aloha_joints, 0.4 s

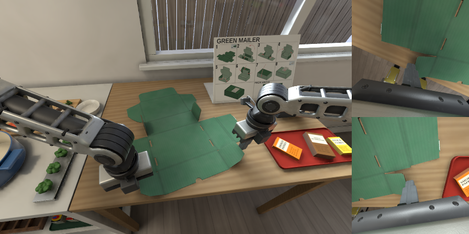R joints 84 67 -103 119 78 -75 41, 364 -276 47, 0 -1 -100, 23 -97 1, 0. L joints 99 26 -122 131 78 -64 118, 275 89 46, 0 1 -100, 24 -97 -1, 0. Torso joints 418. Base. Head -7 46. Camera 120 -9 473, 69 -8 -72, -12 -99 0
[1.736, 0.458, -2.127, 2.279, 1.370, -1.121, 2.064, 0.00, 1.468, 1.162, -1.800, 2.078, 1.364, -1.315, 0.714, 0.00, 0.418, 0.000, 0.000, 0.000, -0.119, 0.801]

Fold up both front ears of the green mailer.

[1.716, 0.490, -2.194, 2.291, 1.285, -1.076, 2.071, 0.00, 1.433, 1.176, -1.817, 2.031, 1.349, -1.258, 0.657, 0.00, 0.417, 0.000, 0.000, 0.000, -0.118, 0.801]
